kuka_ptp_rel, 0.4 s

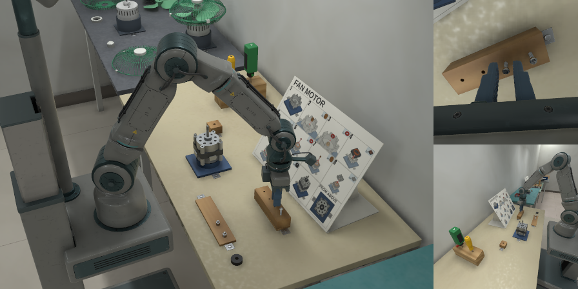R joints 26 23 4 115 -3 42 0, 473 -168 68, 0 0 -100, -34 -94 0, 18. Torso joints 403. Base. Camera -139 -1171 1112, 32 74 -59, 92 -40 -1

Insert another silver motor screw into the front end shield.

PTP_REL {A1 0.49, A2 0.08, A3 0.26, A4 -0.03, A5 0.57, A6 -0.04, A7 -0.66}
GRIP(0.0)
